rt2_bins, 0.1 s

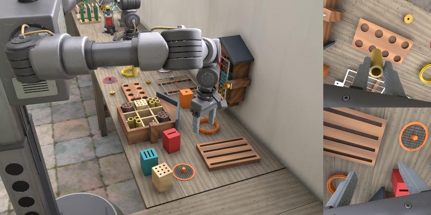R 582 -197 948, 0 0 -100, -87 -49 0, 74. L 402 309 1000, 1 0 -100, -28 96 0, 24. Base. Camera 231 -1013 1585, 19 82 -54, 97 -23 0

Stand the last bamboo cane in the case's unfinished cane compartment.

0 128 128 128 128 128 128 83 124 110 128 127 128 136 255 128 128 128
